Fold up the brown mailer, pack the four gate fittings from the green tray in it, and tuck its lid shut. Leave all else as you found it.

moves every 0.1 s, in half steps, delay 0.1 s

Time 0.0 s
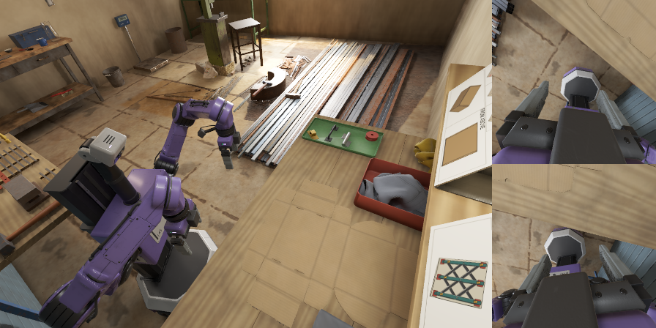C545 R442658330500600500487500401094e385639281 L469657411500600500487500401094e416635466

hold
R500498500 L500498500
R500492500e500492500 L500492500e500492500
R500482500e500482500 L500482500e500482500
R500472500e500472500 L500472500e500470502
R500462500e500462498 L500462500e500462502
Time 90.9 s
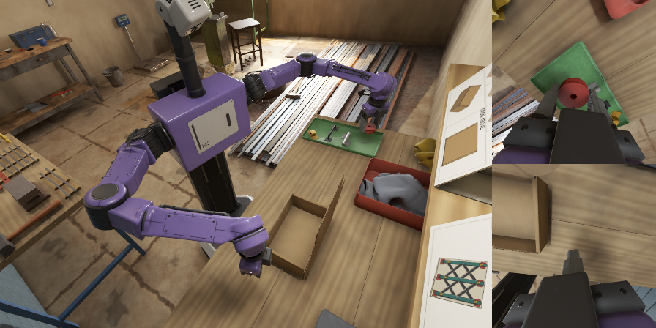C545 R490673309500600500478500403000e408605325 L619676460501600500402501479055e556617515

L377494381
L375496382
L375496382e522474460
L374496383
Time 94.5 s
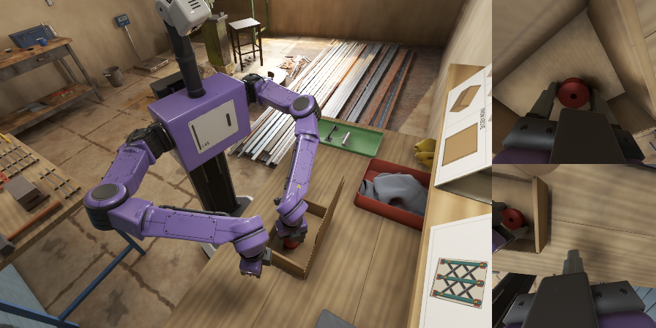C545 R490673309500600500478500403000e408605325 L518702343500600500402500478065e539614418

L512362519500502500500e525424534
L522360540500504500500e537418552
L547398577502508499500e558432579
L567440609502512499500e574450605
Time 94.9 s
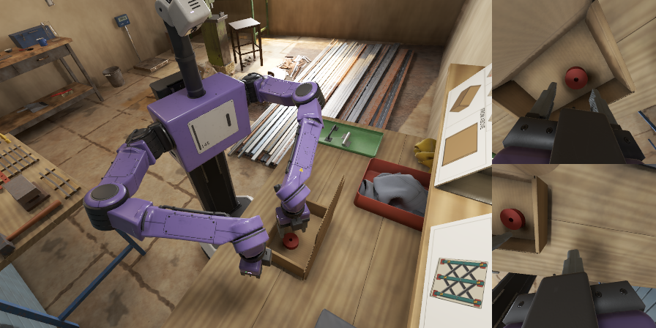C545 R490673309500600500478500403000e408605325 L520683346500600499402500479065e543603423

L582476633503514501500e583470627
L589490645503514501500e579482639
L589494647503514501500e571492649
L587496648503514501503e560504654
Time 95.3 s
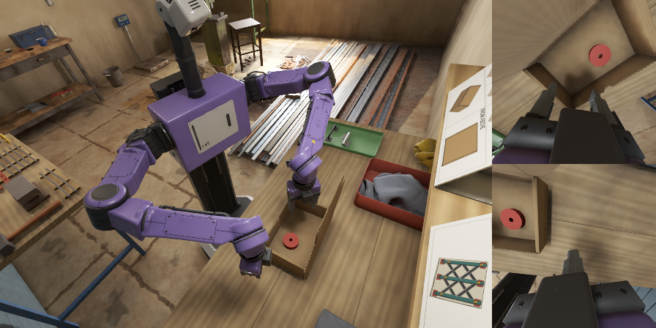C545 R490673309500600500478500403000e408605325 L532675365501600499401500486065e556597442

L585496650503516501500e547512659
L584498651503520501500e533522663
L580500653503524501500e519534672
L574502654503530501500
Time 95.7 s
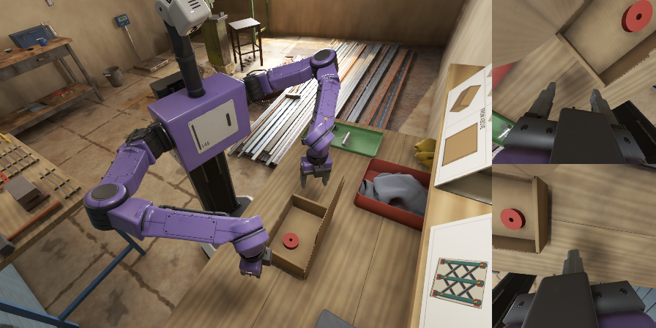C545 R490673309500600500478500403000e408604325 L546675389500600499400500495068e564598468

L572502655502532499500
L571502656502534499503
L571504656502534499500
L571504656503534501504
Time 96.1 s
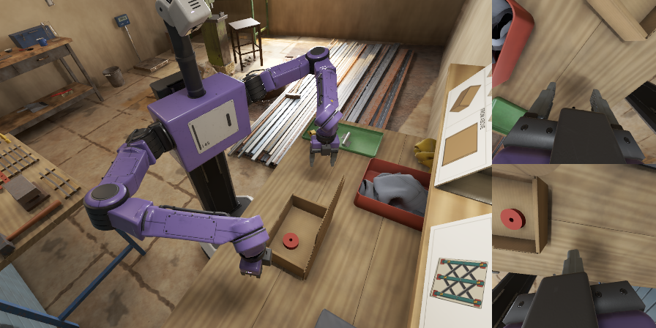C545 R490673309500600500478500403000e408605325 L557674410500600499400500509068e564606497

L571504656503534501500
L571504656503532501500
L571504656503532501500e407586600
L571504656503532498500e405576582
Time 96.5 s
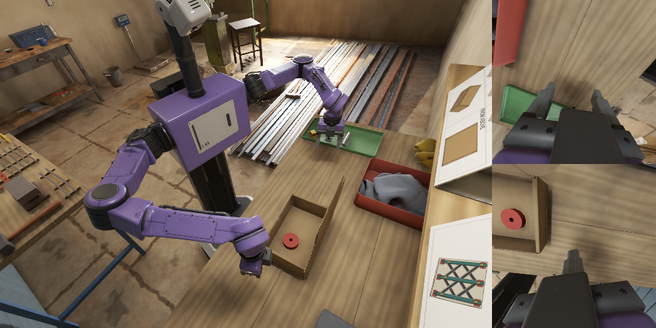C545 R490673309500600500478500403000e408605325 L571675439500600499405500530072e552622521

L572508658503532498503e410568563
L572512658503530498500e416564547
L570528654503526501500e425560535
L567542651503520501500e434558522
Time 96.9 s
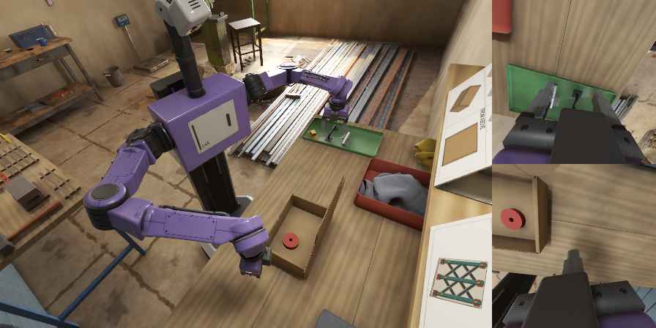C545 R490673309500600500478500403000e408605325 L582675463500600499412501547075e536634533

L562552638503514501500
L553552620503510501500
L540544591502508499500
L526530561
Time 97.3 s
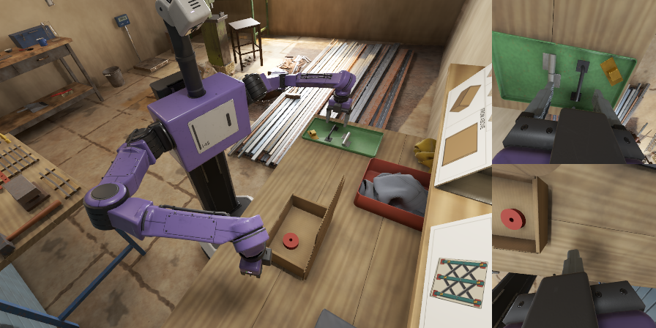C545 R490673309500600500478500403000e408604325 L593682486500600499417500555075e527643536

L513518537
L507508519
L504504510
hold
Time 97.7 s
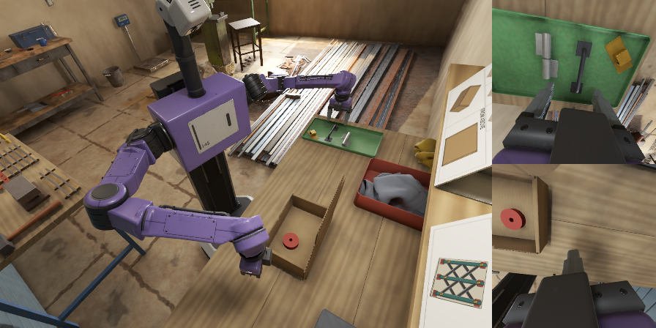C545 R490673309500600500478500403000e408604325 L596686494500600499418500557075e525646536

hold
hold
hold
L486510490502498499474
L472522482502496499460e486514499
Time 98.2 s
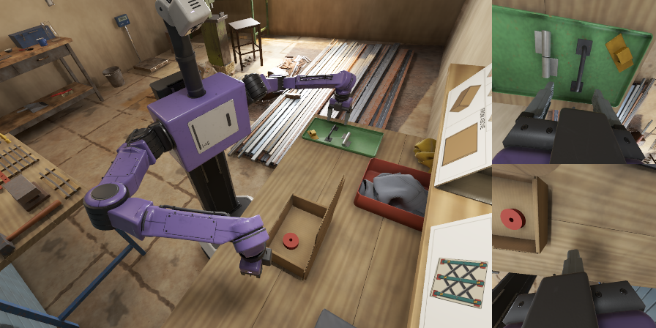C545 R490673309500600500478500403000e408604325 L597687495500600499418500557075e525646536

L465538474501496502462e479520501
L466546476500496500490e480522498
L478552483e483522496
L488550491e485522495
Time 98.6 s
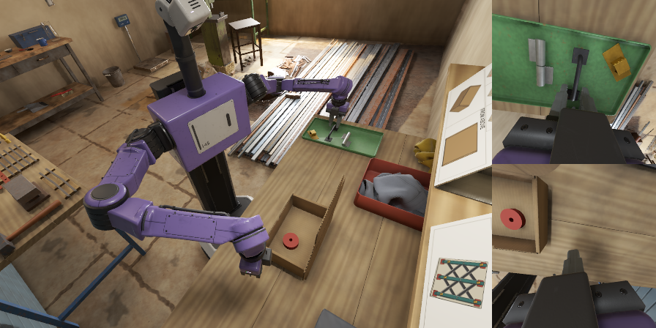C545 R490673309500600500478500403000e408605325 L592692491500600500417500555026e522648536

L496538498e491518494
L497522499e495510496
L500510500500500500500e498506497
L500502500500500500474
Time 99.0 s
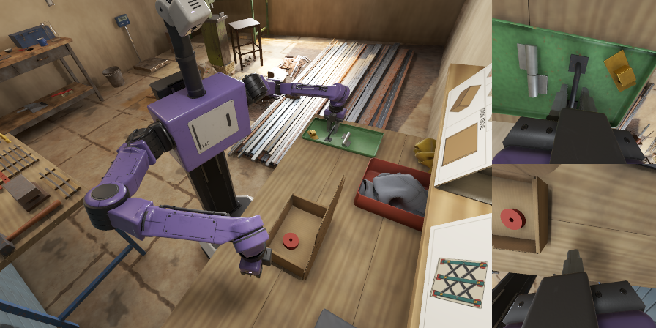C545 R490673309500600500478500403000e408605325 L591698490500600500416500555026e520651535

L500502500
hold
hold
L498500501
L498488501
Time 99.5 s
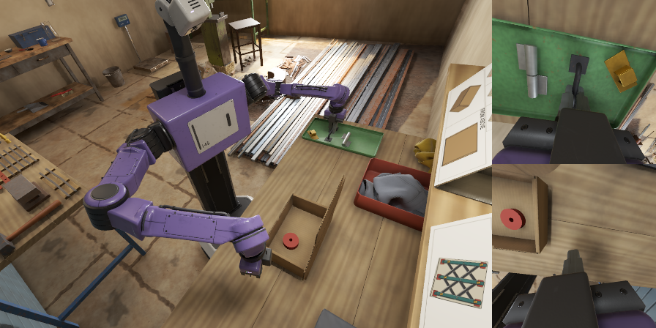C545 R490673309500600500478500403000e408604325 L591699490500600500416500555009e520652535

L498470501
L500436500
L502412499e519462512
L501424497e517468508
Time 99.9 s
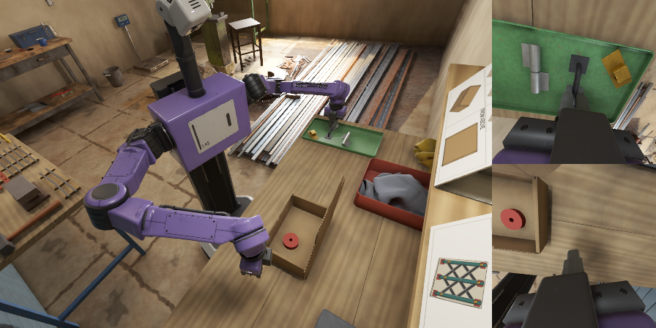C545 R490673309500600500478500403000e408604325 L591693490500600500416500555009e520650536

L499454498
hold
hold
hold
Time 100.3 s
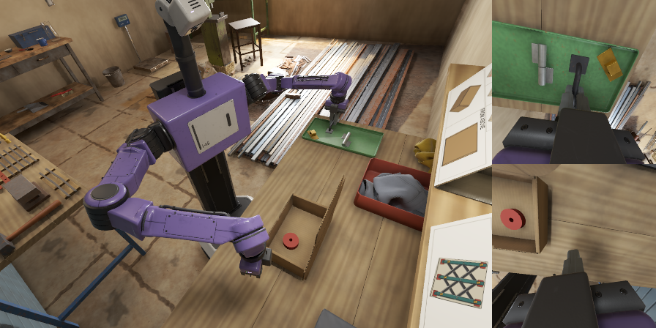C545 R490673309500600500478500403000e408604325 L591685490500600500416500555009e522646537

hold
L483468457500498500500
L464440414500494500500
L446434374500476500500
L436450354501456502500e575434480
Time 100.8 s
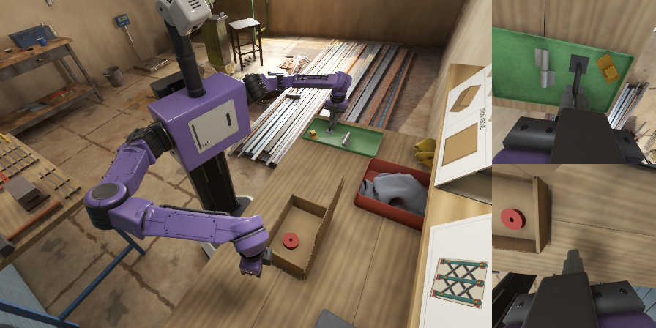C545 R490673309500600500478500403000e408604325 L589683487500600500416500554009e525642538

L431472343499436503500
L429488339498426501500
L429496339498418501500
L428498338498416501500
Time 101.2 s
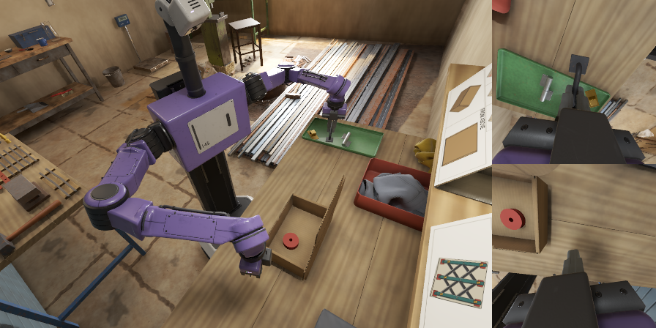C545 R490673309500600500478500403000e408604325 L578675461500600501404500526009e538631533

L428496338498416501500
L428496338498416501500
L428496338497416499500
L428498338497414499500
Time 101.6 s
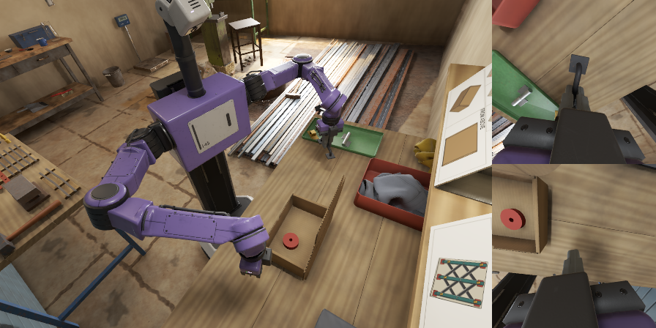C545 R490673309500600500478500403000e408604325 L567675434500600501402500480009e555618517

L428498338497414499500
L428498338497416499500e533432325
L426498339497424499500e514444320
L425498337497434499500e496454322
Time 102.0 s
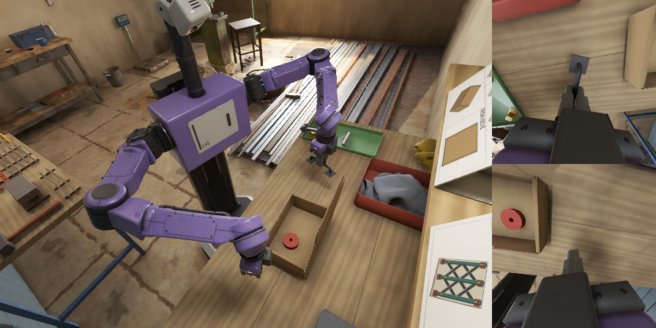C545 R490673309500600500478500403000e408604325 L555675408500600501423501436009e565604489

L422498339498454501500e479466325
L418500341e465480329
L417502342e451492337
L414500342496496500500e438504343
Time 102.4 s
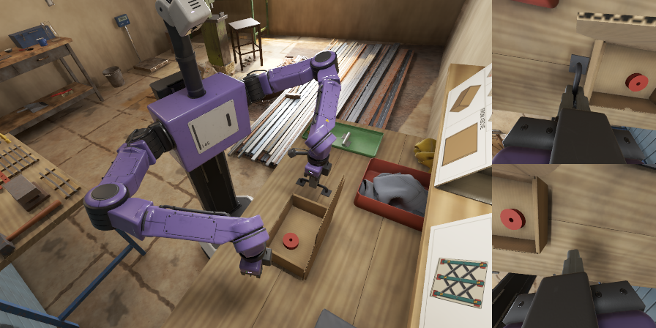C545 R490673309500600500478500403000e408605325 L543675382500600502445501417009e563598460

L415502343e425514349
L415500343e413524356
L415502343e398532361
L417506347e383544368
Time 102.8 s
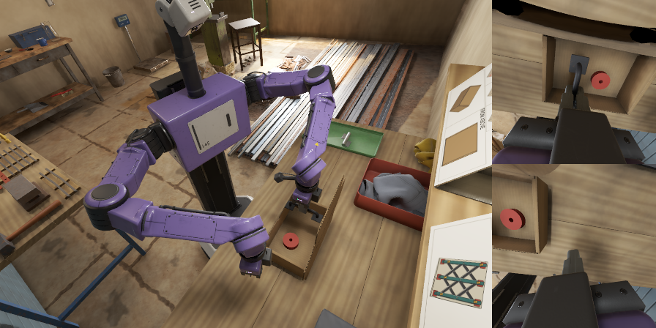C545 R490673309500600500478500403000e408605325 L530676357499600501446501416009e552600434

L427532366e384560388
L442560395e394570413
L465588435e426574445
L484602467e455570469
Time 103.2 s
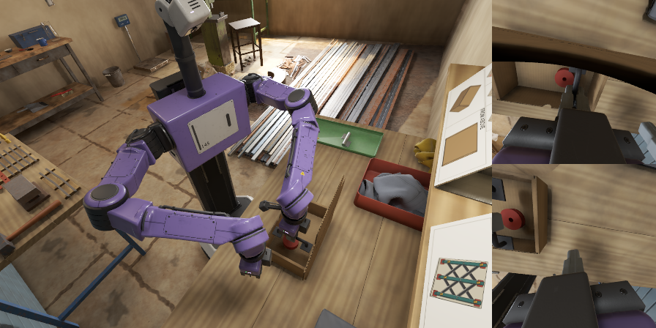C545 R490673309500600500478500403000e408605325 L517680334499600501446501416009e533609415

L495594489
L501576497
L503550501499500498500
L502530499
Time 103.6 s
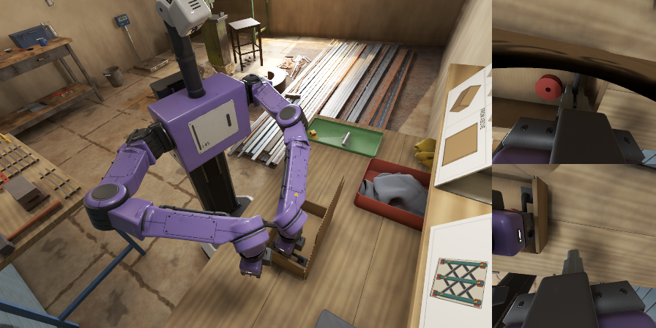C545 R490673309500600500478500403000e408605325 L515694330499600500446500416009e527619410

hold
hold
hold
hold
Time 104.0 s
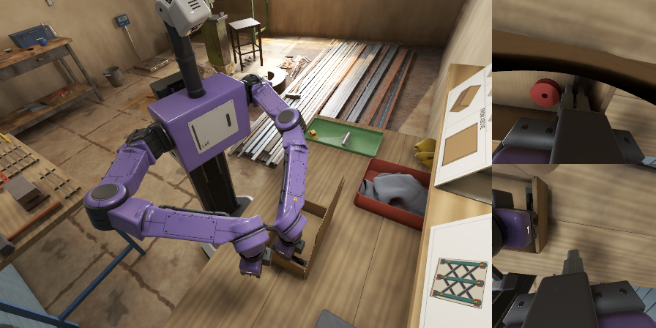C545 R490673309500600500478500403000e408605325 L515699330500600500446500416009e526621410

L501500502500500500510
hold
L501498502
L500486500
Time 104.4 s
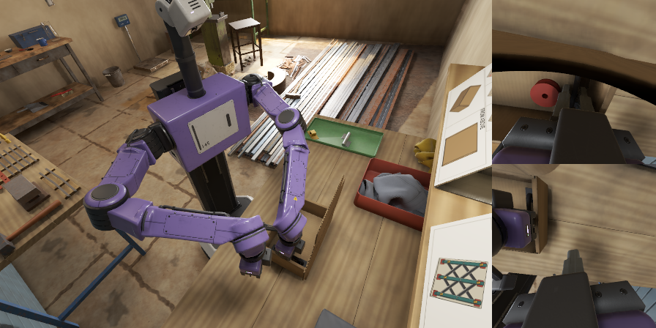C545 R490673309500600500478500403000e408605325 L515699330500600500446500416019e526621410

L500442500
L503394505e523442511
L515372528500504500500
L530380559500510500504
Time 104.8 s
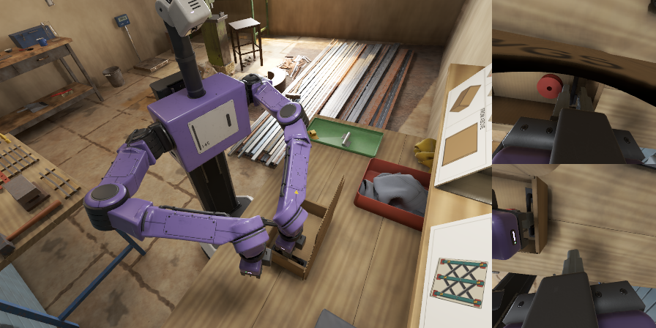C545 R490673309500600500478500403000e408605325 L515692330500600500446500416019e528616411

L551418598500514500500e601422583
L566454626501518502500e614442608
L577482643503522501500e613460625
L579492651503522501504e604476633
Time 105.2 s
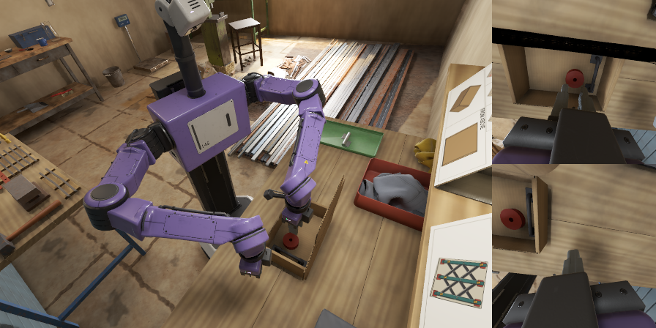C545 R490673309500600500478500403000e408605325 L522676343500600499441499419023e542603423

L578496654503522501500e590484642
L577496652503522501500e577494648
L577496652503524501500e564502653
L580498653503526501508e551510659
